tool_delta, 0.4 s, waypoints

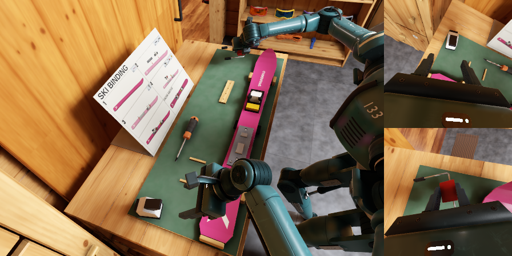R 187 669 1019, -5 76 65, 100 0 8, 35. L -53 576 239, -65 75 9, 14 0 99, 66. Base. Camera 745, -5 77 63, 100 7 0

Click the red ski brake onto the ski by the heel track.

R470487424512500486465 L500500500 B500500500
